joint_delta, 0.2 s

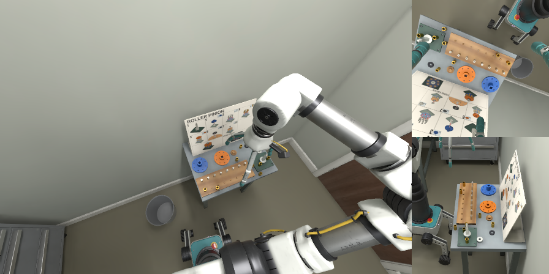R joints 5 135 36 104 -39 99 126, 383 -225 1175, 0 0 -100, 0 100 0, 175, tips 0 -96 200, 83 48 200, -83 48 200. Torso joints 217. Base. Camera 194 -24 1723, 50 -12 -86, -24 -97 0

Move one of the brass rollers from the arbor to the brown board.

R499484490509484495495491t500509500i492496500m507495500
